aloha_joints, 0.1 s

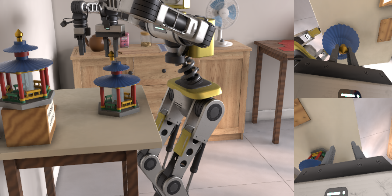R joints 119 71 -107 116 -77 95 -111, 372 -311 1016, 0 0 -100, -42 -91 0, 52. L joints 113 17 -90 107 113 -90 138, 337 2 1056, 1 0 -100, 74 -67 0, 26. Torso joints 390. Base. Camera 825 1357 1358, -41 -85 -33, -90 44 -2
[1.980, 0.296, -1.579, 1.867, 1.972, -1.565, 2.403, 0.23, 2.080, 1.237, -1.874, 2.026, -1.343, 1.662, -1.932, 0.47, 0.390, 0.000, 0.000, 0.000]

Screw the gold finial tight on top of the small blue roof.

[2.022, 0.224, -1.537, 1.851, 2.031, -1.574, 2.502, 0.15, 2.079, 1.238, -1.875, 2.027, -1.344, 1.661, -1.931, 0.47, 0.390, 0.000, 0.000, 0.000]
